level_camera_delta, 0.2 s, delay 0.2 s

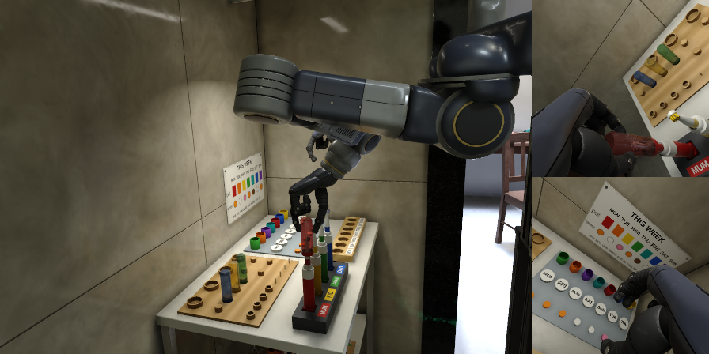R 185 241 1282, 0 100 0, -93 0 37, 50, tips 15 15 124, 23 79 125, 7 79 125, -10 40 66, -21 39 60. L 74 308 805, -10 97 -23, 93 1 -36, 12, tips 15 -28 124, 15 -65 125, 7 -45 63, -10 -43 56, -22 -42 51. Base. Camera 545, -1 23 97, 100 6 0

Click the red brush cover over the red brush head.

R500500500500500500501t500500500i500500500m500500500r500500499l499501499 L500540500500500500488t501490497i501509498m500500500r500500500l500500500 B500500500
